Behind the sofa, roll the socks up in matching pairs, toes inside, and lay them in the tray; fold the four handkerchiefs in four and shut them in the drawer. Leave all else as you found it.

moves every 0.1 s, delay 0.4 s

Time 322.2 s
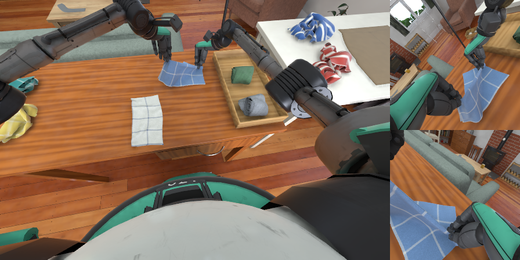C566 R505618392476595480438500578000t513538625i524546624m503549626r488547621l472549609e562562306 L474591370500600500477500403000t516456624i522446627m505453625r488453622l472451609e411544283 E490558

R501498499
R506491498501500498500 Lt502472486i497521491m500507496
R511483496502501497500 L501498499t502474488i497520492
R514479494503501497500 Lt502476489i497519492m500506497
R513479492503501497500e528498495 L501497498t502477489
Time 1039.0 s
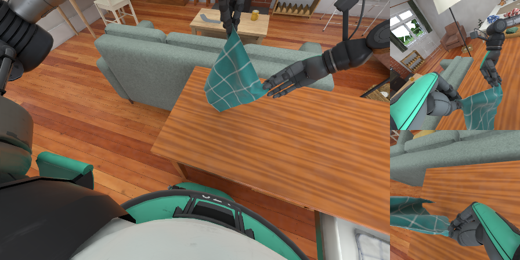C561 R554578330416548476517567572000t515542625i522551626m504549626r487547621l473549609e619551243 L523544350520598492415513449000t514460625i521449626m504449626r487453621l473451610e419527311 E515554

R504488502511495493500 L494505502498494498500
R504488502511494493500 L494506502498494498500
R504488502512494492500 L494507502498495498500
R503488503512495492500 L495507502498495498500
R503488503512495493500 L496506501498495497500
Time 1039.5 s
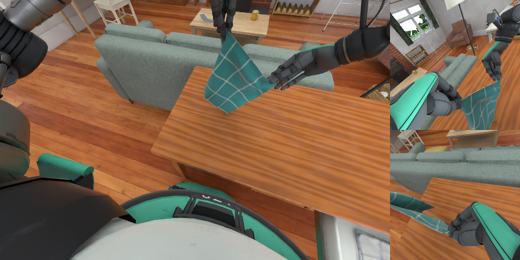C561 R558572332426565482517545588000t515542625i523551626m504549626r487547621l473549609e621549240 L519547352525596490422514439000t514460625i521449626m504449626r487453621l473451610e415529309 E515554

R502488503512494493500 L496506501498495498500
R502488503512495493500 L496506501498495498500
R501487503512495492500 L497507501498495498500
R501488503512495492500 L497507501498495498500
R501488503512494493500 L497507501498495498500e494499496
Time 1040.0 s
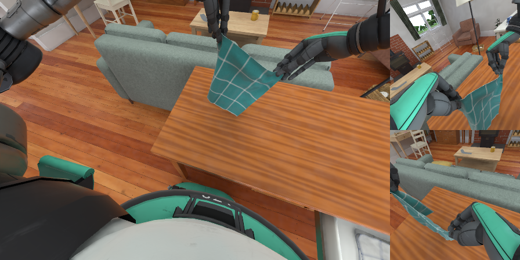C561 R561566334437577490512522597000t515542625i522551626m504549626r487547621l473549609e622547239 L517551353530595489429515431000t514460625i521449626m504449626r487453621l473451610e411531307 E515554

R501488503512494493500 L497507500498495497500
R501487503512495493500 L498506500498495497500
R501489503511495493500 L498507500497495498500
R501493502507497496500 L499504500
hold
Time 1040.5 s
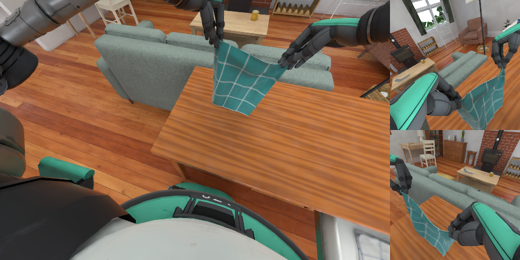C561 R562561336448585501505501600000t515542625i522551626m504549627r487547621l473549609e623545237 L516554353534593489435515425000t513460625i521449626m504449626r487453621l473451610e408533305 E515554

hold
R499500500500500500500
hold
R500499500 L500499500500499500500
hold
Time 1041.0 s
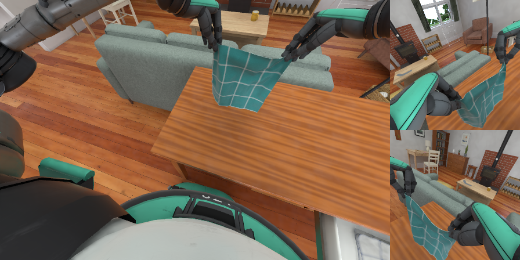C561 R562557337456589511498486599000t515542625i522551626m504550627r487547621l473549609e623545236 L515557354538592488440514421000t513460625i521449626m504449626r487453621l473451610e406534304 E515554

hold
hold
hold
hold
hold
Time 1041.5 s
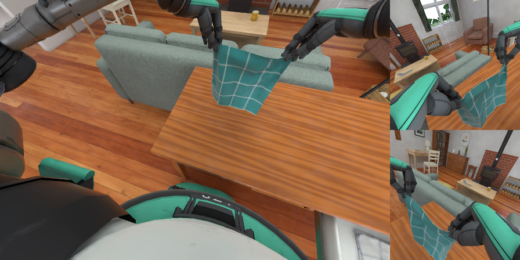C561 R562557338456589511498486599000t515542625i522551626m504550627r487547621l473549609e623545236 L515557354538592488441514420000t513460625i521449626m504449626r487453621l473451610e406533304 E515554

hold
hold
hold
hold
hold
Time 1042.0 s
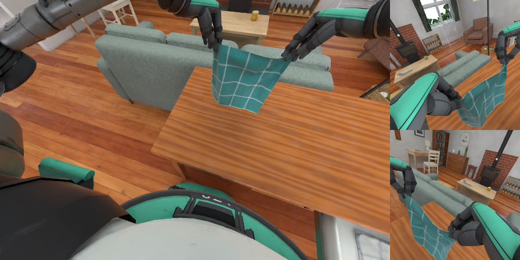C561 R562557338456589511498486599000t515542625i522551626m504550627r487547621l473549609e623545236 L515557354538592488441514421000t513460625i521449626m504449626r487453621l473451610e407533304 E515554

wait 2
R497500494499500500500 L497500494499500501500
R495500488498500500500 L494501489
R494500486497501500500 L493500486498499501500
R494500486497501499500 L493500486497499502500
R495500487497500499500 L494501487497499502500
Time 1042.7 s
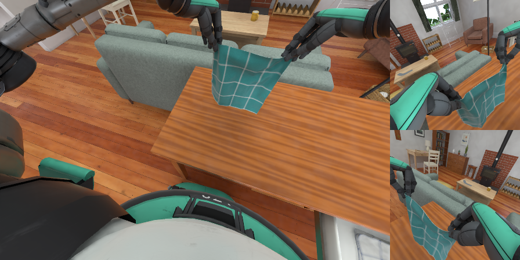C561 R562557338456589511498486599000t515542625i522551626m504550627r487547621l473549609e623545236 L515557354538592488441514421000t513460625i521449626m504449626r487453621l473451610e406533304 E515554

R495500488497500500500 L494502488497499502500
R494500488497500500500 L494502488498500502500
R493500487497501500500e502494496 L494502488498500502500
R493501487497501500500 L493503487497499502500
R493503487497501500500 L492504486497499502500
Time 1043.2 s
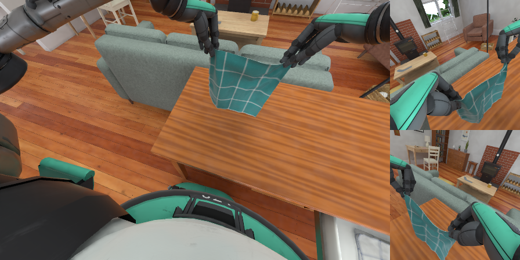C561 R560557331456590508499491600000t515542625i522551626m504550627r487547621l473549609e624544233 L512557347535592485442509419000t513460625i521449626m504449626r487453621l473451610e403533302 E515554

R493505487497500500500 L493505487498499502500
R493506488497500500500 L493507488498499502500
R495507492 L496508491498500501500
R498507496499501500500 L499508496498500500500
R503508502 L503509502500500500500
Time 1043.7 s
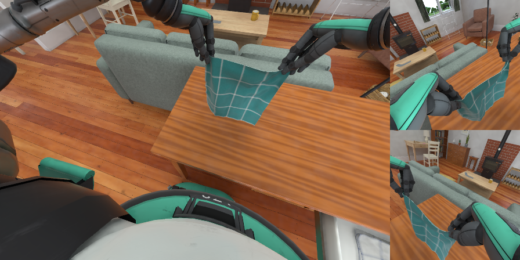C561 R556558324456590504500496600000t515542625i522551626m504550627r487547621l473549609e625541231 L508559340533593482443504418000t513460625i521449626m504449626r487453621l473451610e400533299 E515554

R507508506501500500500 L506509506
R510508508502500500500 L509509508501500499500
R511507509502500500500 L511508509502500498500e508501506
R510507509502500500500 L510507509
R509507509502500499500 L509506509502499499500
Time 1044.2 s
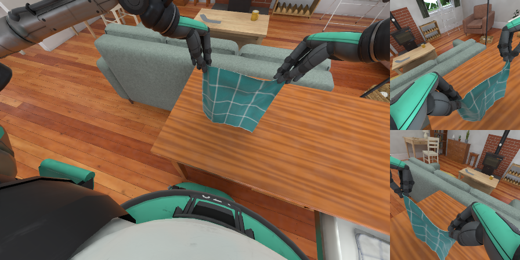C561 R555562321456590502501499600000t515542625i523551626m504550627r487547621l473549609e626542229 L507563337531593480443501418000t513460625i521449626m504449626r487453621l473451610e398534298 E515554

R510506508502500499500 L509506509502499499500
R510505509502500499500 L510505509503500499500
R510505509502500499500 L510505509
R510505509503500500500 L509505509502500500500
R509505509503500500500 L509504509502500499500
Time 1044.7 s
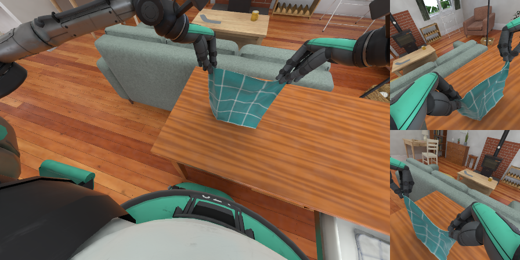C561 R560566326457590504501496600000t515542625i522551626m504550627r487547621l473549609e626543228 L512568342533593482443504418000t513460625i521449626m504449626r487453621l473451610e402535301 E515554

R510505509502500499500 L509504509502500499500
R509505509502500499500 L510505509502499499500
R510505509502501499500 L509505509503499499500
R510505509502501499500 L509505508
R510505509502500499500 L509504509502500500500
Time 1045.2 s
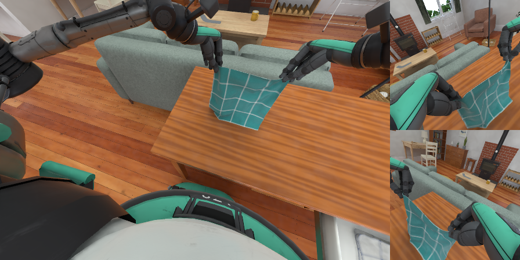C561 R565569331457590508501492600000t515542625i522551626m504550627r487547621l473549609e625544228 L517570347534593486443508418000t513460625i521449626m504449626r487453621l473451610e407537304 E515554

R509506509502500499500 L509505509502500500500
R508506509502500499500 L509505510502500499500
R508506509502500499500 L508506509502500499500
R507506509502500500500 L507506510502500499500
R507507509502500500500 L507506510502500499500e508500504
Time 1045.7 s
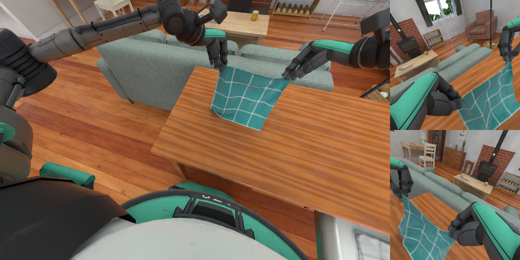C561 R570572336459590511501488599000t515542625i522551626m504550627r487547621l473549609e625546229 L522573352535593489444511418000t513460625i521449626m504449626r487453621l473451610e411539307 E515554

R507507510502500499500 L506506510502499499500
R507508510503501499500 L506506510503499499500
R506508510 L506508509
R506508509502500499500 L506508509502500499500
R506507510502500499500 L505508510503500499500
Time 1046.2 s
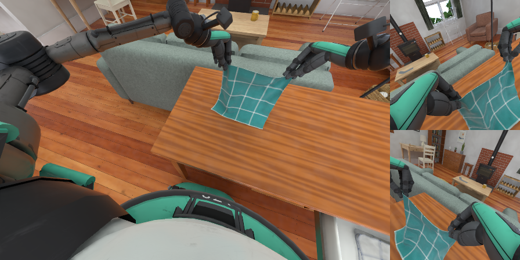C561 R574575341459590514501485599000t515542625i522551626m504550627r487547621l473549609e624547231 L526576357536593492444515419000t513460625i521449626m504449626r487453621l473451610e416540309 E515554

R505508510503500499500 L505508510503500499500
R504508509 L504507509502500499500
R503505505 L502505506
L501501502
R500500500501500500500
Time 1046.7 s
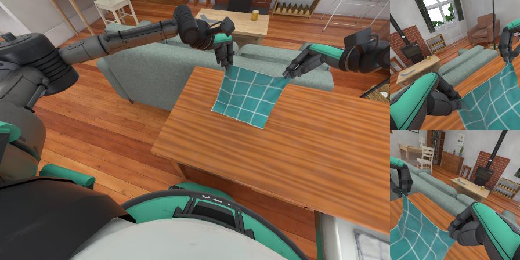C561 R578580346461590517501481598000t515542625i522551626m504550627r487547621l473549609e623550233 L529580363537593496444519419000t513460625i521449626m504449626r487453621l473451610e419542310 E515554

hold
hold
hold
hold
hold
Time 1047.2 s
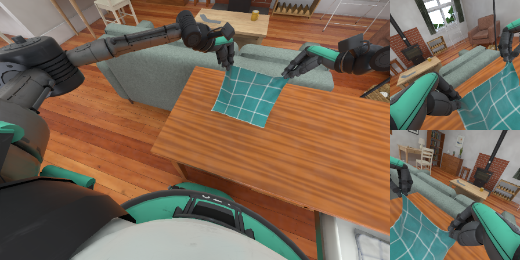C561 R579582349461590519501479598000t515542625i522551626m504550627r487547621l473549609e622551234 L531583365538593498444521419000t513460625i521449626m504449626r487453621l473451610e421544311 E515554

R500504502500501500500 L502504505501500499500
R501509504501503500500 L504509509501501499500
R501513504502503500500 L504512510501502499500
R502513503502503500500e500501499 L503512510501502499500
R501513502501503500500 L503513507501502499500
R501512501501503500500 L502513505502502499500
R500513500502503500500 L501513503502502499500
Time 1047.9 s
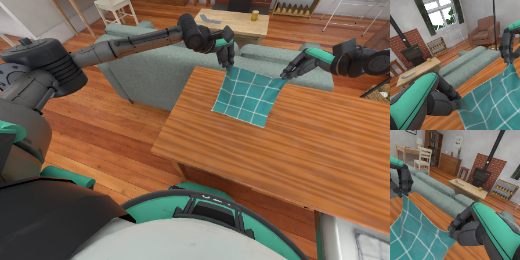C561 R579585350462590521503478598000t515542625i522551626m504550627r487547621l473549609e622552235 L532585368539592498444522420000t513460625i521449626m504449626r487453621l473451610e423545311 E515554

R500514499503503500500 L500514501502501499500
R499515497503503499500 L499515500503501499500
R497515496503503499500 L499515499503501498500
R497514495503503500500 L499514499503500498500
R497513494503503500500 L499513499503500498500e498505498
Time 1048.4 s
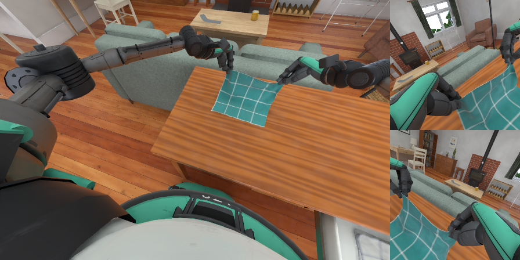C561 R580592351463589526509475597000t515542625i522551626m504549627r487547621l473549609e622554234 L533592371540592499441525423000t513460625i521449626m504449626r487453621l473451610e425548311 E515554

R496511492504502499500 L498512496503500498500
R495511491504502499500 L496511493504500498500
R495510489504502499500 L495510489504500497500
R494510488504502499500 L495509488504499497500
R494509488505502499500 L495509488503499497500
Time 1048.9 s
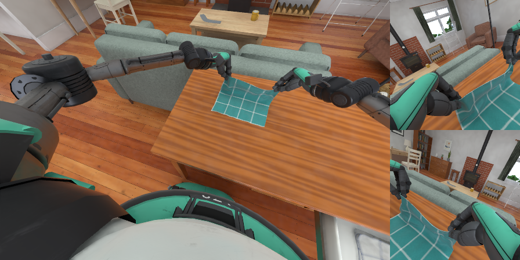C561 R579599349465588533514470594000t515542625i522551626m504549627r487547621l473549609e621557230 L532600371543590504441531425000t513460625i521449626m504449626r487453621l473451610e424552310 E515554

R494509488505502499500 L495509488503499497500
R494509488505502499500 L495508488504499497500
R493508488504502499500 L495507488504499498500
R493507487504501499500 L495507488504498498500
R493507487505501499500 L495507488504498497500
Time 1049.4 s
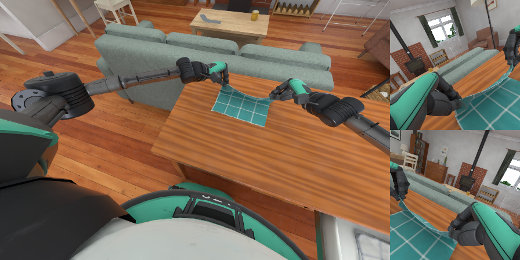C561 R576604344468586541516463591000t515542625i522550626m504549627r487547621l473549609e621562224 L530605366546588509443538427000t513460625i521449626m504449625r487453621l473451610e419559306 E515554

R493508487505502499500 L494507488504499497500
R493508488505502499500 L494507488505499497500
R493507488505502499500 L494507487505498497500
R493507487505501499500 L494507487504498497500
R493507487506501499500 L495506487504498497500
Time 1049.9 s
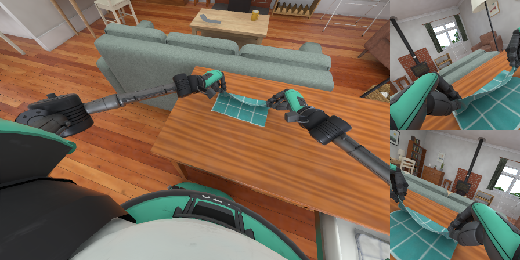C561 R573608338471582549518455587000t515542625i522550626m504549627r487547621l473549609e618568216 L528609360550585517447545428000t513460625i521449626m504449625r487453621l473451610e415568298 E515554

R494506488505502499500e484515482 L495506488504498497500
R496504492503501499500e490509489 L497504492503499498500
Re497503496
hold
hold
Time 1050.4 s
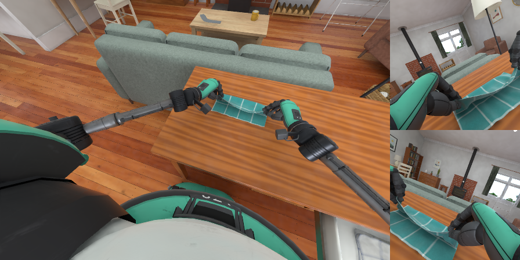C561 R570612331474577558521446581000t515542625i522550625m504549627r487547621l473549609e611577206 L525612353554580526452554431000t513460625i521449626m504449625r487453621l473451610e411578287 E515554

L500500500
hold
hold
R498502497502501500500 L498501497501499499500
R497505494503502499500 L497504494503499498500
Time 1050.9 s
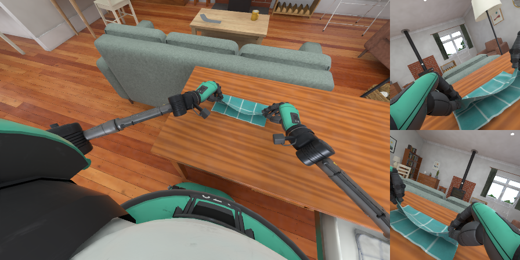C561 R570613329475576560521444580000t515542625i522550625m504549627r487547621l473549609e608579203 L524613351554579528453556432000t513460625i521449626m504449625r487453621l473451610e411580284 E515554

R496506492504502498500 L496505492504499498500
R496506492504502498500 L496505492504498499500e499509484
R496507493503502498500 L496506493503498499500e500509485
R497508494502502498500 L497507494502499499500
R497508494502501499500 L498508495502499499500
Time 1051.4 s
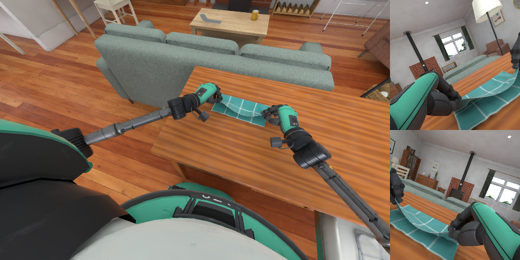C561 R569614328477575562522442578000t515542625i522550625m504549627r487547621l473549609e606581200 L523614350556577530454559433000t513460625i521449626m504449625r487453621l473451610e411583281 E515554

R498507495501501499500 L498507495502499500500
R499505497
hold
hold
hold
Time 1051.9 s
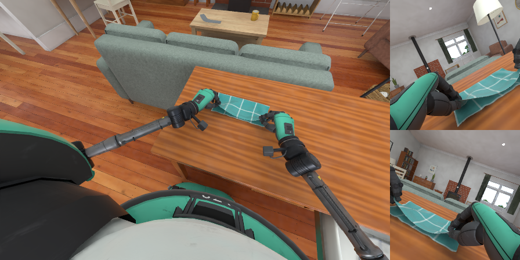C561 R568618324481573566522437575000t515542625i522550626m504549627r487547621l473549609e596588194 L522618347556575535457563435000t513460625i521449626m504449625r487453621l473451610e411588273 E515554

L500500500
hold
Rt502518493i498491497m500494497r500502500l499501500 Lt503480492i499511496m500504498r500499500l499498500
R500499500501500500500t501505497i498501499m500503498r500508501l499506500 Lt503493496i500501499m500496499r500492501l498492500
Rt500491499i499512501m500514501r499515501l499514501 Lt502507499i500489501m500489500r499485501l499487500
Rt500486500i499514500m500512500r500519501l500516500 Lt502512499i499487499m500486500r500484500l499483500
R500499500t501485500i500515498m500512499r500512500 Lt502514500i499483499m500488501r501489500l501490500
Rt500491501i500509499m500506499r501506499l501506499 Lt500509500i500494497r501494500l501493500
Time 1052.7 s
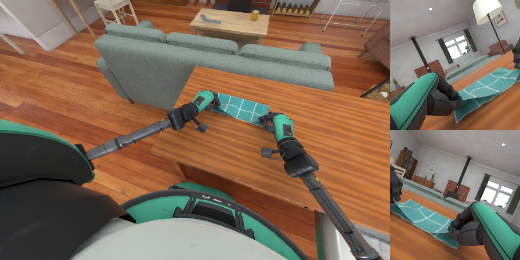C561 R568619324482573566522438575000t515542625i522550626m504549626r487547621l472549609e594588193 L521619346555575536457563435000t513460625i521449626m504449625r487453621l473451610e411589271 E515554

Rt500497500i500503500l501503500 Lt500503500i500495499m500498500
hold
hold
L500499500
R500499500
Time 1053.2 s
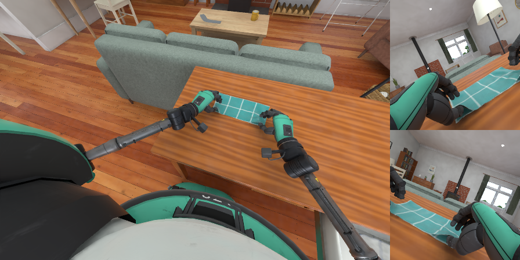C561 R568618324482572567522437574020t515529624i521565625m504563625r487566622l472566609e593589193 L521619346555575536457563435021t515472624i521436625m504435625r487436622l472434610e411589271 E515554

hold
L500499500
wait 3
R498499495499500500500 L498498495
R496498491 L496497491
R495497489 L494497489501500500500
R495497488e501495491 L494497489
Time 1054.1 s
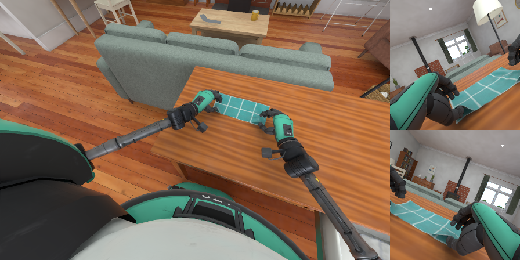C561 R568618324482572567522437574023t515528624i521566626m504566626r488566621l473568610e594589193 L521618346555575536457563435023t515473624i521434625m504434625r488434622l472432610e411588271 E515554

R496496489e503494491 L494496489500500500500
R496496490499499500500e504493493 L495495491
R498494491497499500500 L495495491498501502500
R499492492495499499500 L495492492497501504500
R499491493493498499500 L496490493496501505500
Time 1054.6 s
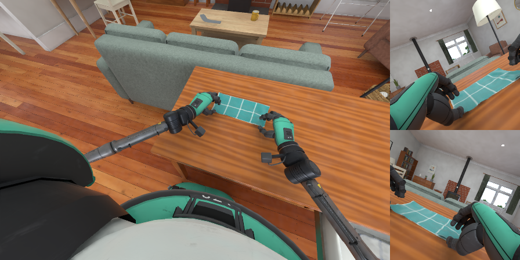C561 R566617319482573566522438575023t515528624i521566626m504566626r488566621l473568610e594587189 L519617342556575536457563436023t515473624i521434625m504434625r488434622l472432610e409588268 E515554

R500490494493498499500 L497490493495502505500
R501489496494498499500 L498490495496502505500
R502489498494498499500 L498490497496503505500
R503489499493497499500 L499490499496503505500
R505490499493497499500 L500490500497503505500
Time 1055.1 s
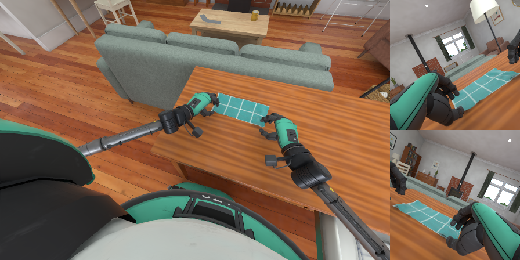C561 R565613315481578560520443580023t515528624i521566626m504566626r488566621l473568610e602580189 L516613337552579532453558433023t515473624i521434625m504434625r488434622l472432610e403583270 E515554

R505489499493497499500 L501490499497504505500
R506488499493497499500 L500490499497504505500
R506488500493496499500 L501490499497504505500
R507488500493496499500 L501490500497504505500
R508488499493497499500 L502490500496504504500
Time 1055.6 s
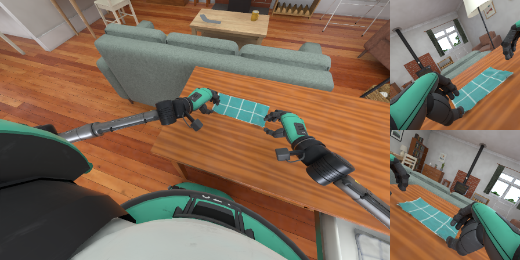C561 R566608313480585550515453587023t515528624i521566626m504566626r488566621l473568610e615568195 L516608336546585524445549432023t515473624i521434625m504434625r488434622l472432610e400574279 E515554

R508489499494498499500 L502491500497503504500
R505493499 L501493500498502503500e501491509
R502497499499499500500 L501497499e500494505
R500499500
hold
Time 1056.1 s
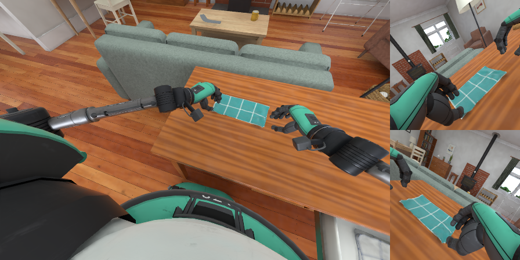C561 R570602312479590537509464593023t515528624i521566626m504566626r488566621l473568610e623552201 L516603335540590516436540434023t515473624i521434625m504434625r488434622l472432610e400567286 E515554

hold
R504499499498497499500 L506500503500506503500t500503500i500497500m500496500r500496500l500496499
R509498499497494498500 L512500506499513505500t500509500i500491500m500491500r500490500l500490499
R512497499497493497500 L516500507499516506500t500514500i500486500m500486500r500490500l500486500
R512497499497493498500 L516501507499515506500t500513500i500487500m500487500r500489500
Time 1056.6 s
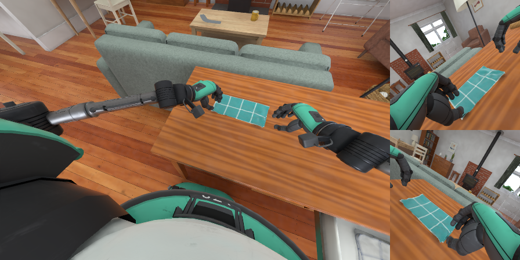C561 R570601312479591535507466594023t515528624i521566626m504566626r488566621l473568610e625548202 L517602335538591514435538434023t515473624i521434625m504434625r488434622l472432610e400564289 E515554

R512496498497493498500 L516501507499515507500r500491499
R513496498497493497500 L515501507499516507500l500497500
R513496497497493497500 L515501506499516506500
R512496497497493498500 L516502506500515506500r500499500
R512495497498493498500 L517502506500515506500
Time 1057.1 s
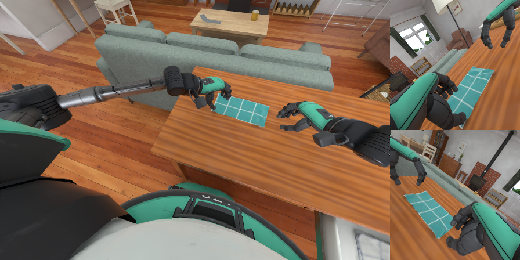C561 R574600312479593529497470595023t515528624i521566626m504566626r488566621l473568610e626539203 L522603337532594506420531448048t515485624i521421625m504421625r488423622l472419609e406560297 E515554

R513495497498493497500 L516503506500516506500
R513495496497492496500e499487500 L516503506501516505500
R512495496497492496500 L516504506503516504500
R512495495498491497500 L516506506503516504500
R514496494498491496500 L516507506503515504500
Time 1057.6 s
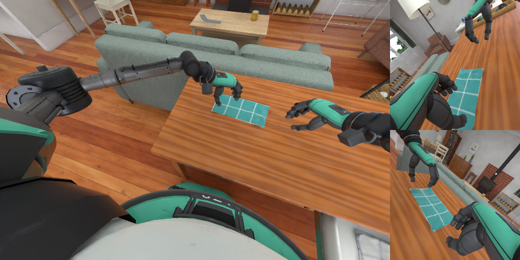C561 R582598310480596521482476595023t515528624i521566626m504566626r488566621l473568610e627529203 L531604341520598496405518476056t515489624i521418625m504418625r487417621l472416609e419556307 E515554

R514495494497492496500 L517507505503515504500
R514495493497492496500 L517508505504516504500
R513495492498492497500 L517509505504516504500e537496504
R514495492498492497500 L517510505503516505500
R514494492497491496500 L517511506503516505500
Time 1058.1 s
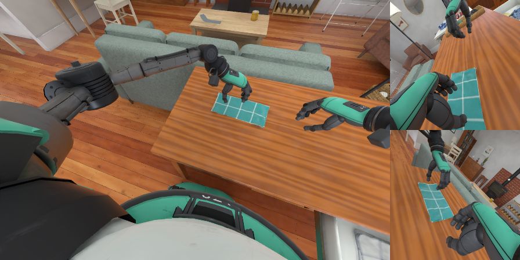C561 R589596307484598514466482592023t515528624i521566626m504566626r488566621l473568610e626523203 L540608344511599496401511505056t515489624i521418625m504418625r487417621l472416609e435557311 E515554

R513494492497492496500 L516511505503514504500
R508497495498495498500 L510506503502509502500
R503499498
hold
hold
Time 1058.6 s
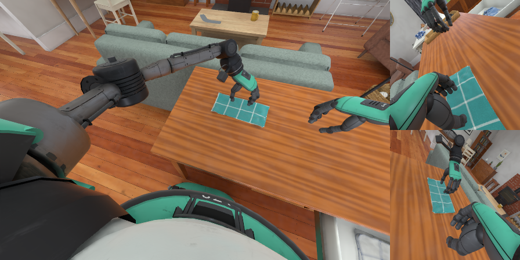C561 R596594303489599507451489586023t515528624i521566626m504566626r488566621l473568610e625520201 L548613347501600499406502535056t515489624i521418625m504418625r487417621l472416609e456555312 E515554

L500507500
L501514500
L502516499
L501515500
L501509500
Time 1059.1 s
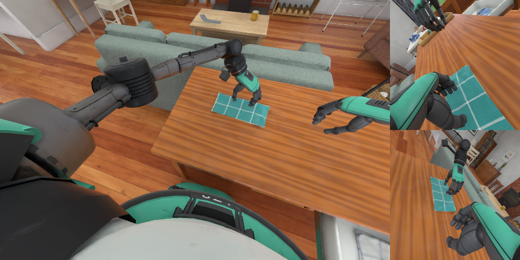C561 R598593302490599506448490585023t515528624i521566626m504566626r488566621l473568610e626520201 L550614348500600500408500540056t515489624i521418625m504418625r487417621l472416609e463555311 E515554

hold
hold
hold
L499501500
L499503500
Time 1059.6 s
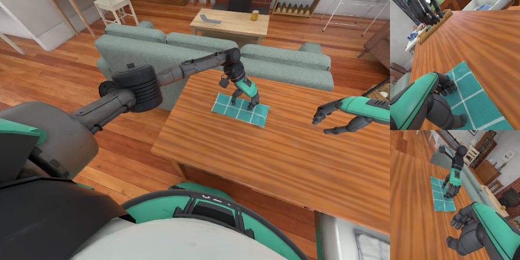C561 R598593302490599506448490585023t515528624i521566626m504566626r488566621l473568610e625520201 L550621348500600500408500539056t515489624i521418625m504418625r487417621l472416609e465558309 E515554

L500504500
L500504500
L500504500
L500504500
L500504500
hold
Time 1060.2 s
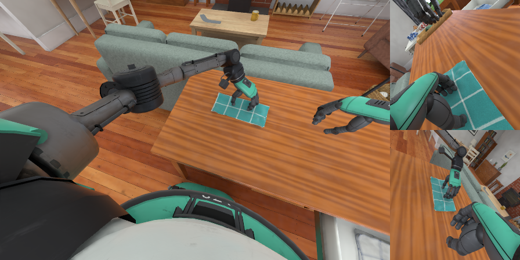C561 R598593302490599506448490585023t515528624i521566626m504566626r488566621l473568610e625520201 L550622348500600500408500539056t515489624i521418625m504418625r487417621l472416609e466558309 E515554

hold
L499504500t500497500i500503500m500502500r500503500l500502500
Lt500494500i500505500m500504500r500505500l500504500
hold
L499505500i500505500m500504500r500505500l500504500
Lt500495500i500504500m500504500r500505500l500504500
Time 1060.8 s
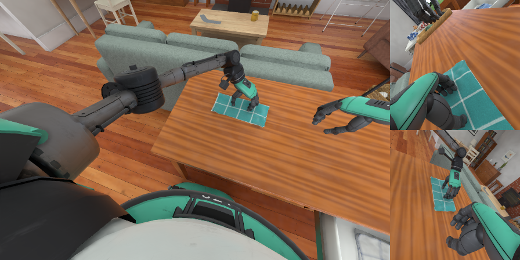C561 R598593302490599506448490585023t515528624i521566626m504566626r488566621l473568610e626520201 L551623348500600500408500539056t515489624i521418625m504418625r487417621l472416609e467558309 E515554

Li500504500m500504500r500505500l500504500
L499504500t500495500i500504500m500504500r500505500l500504500
Lt500495500i500504500m500504500r500505500l500504500
L499505500500501500500t500495500i500504500m500504500r500505500l500504500
Lt500495500m500504501r500505500l500504500
